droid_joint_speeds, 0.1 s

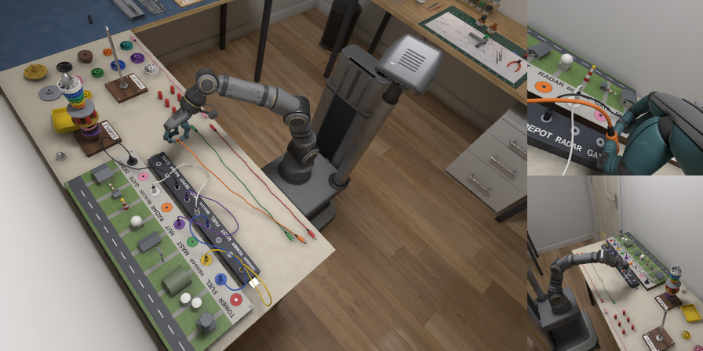R joints 5 13 -35 64 33 70 -20, 505 -186 136, 11 18 -98, 96 -26 6, 2, tips 15 29 90, 15 49 92, 5 38 53. Torso joints 231. Base. Camera 805 411 987, -43 -33 -84, -75 65 13

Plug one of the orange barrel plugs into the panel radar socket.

[0.31, 0.33, 0.13, -0.26, 0.67, 0.15, 0.25, 1.00, 0.009, 0.005, -0.005, 0.000, 0.000, 0.000, 0.000, 0.000, 0.000, 0.000, 0.000, 0.000, 0.00]
